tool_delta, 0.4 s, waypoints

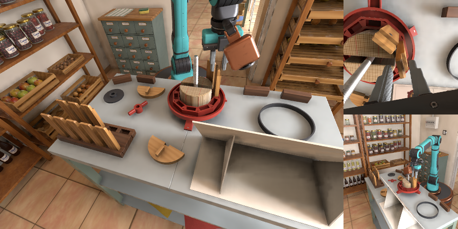R 127 323 503, 0 100 0, 100 0 0, 28. Camera 508, -8 74 67, 99 10 0

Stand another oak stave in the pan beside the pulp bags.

R470460430500500482500
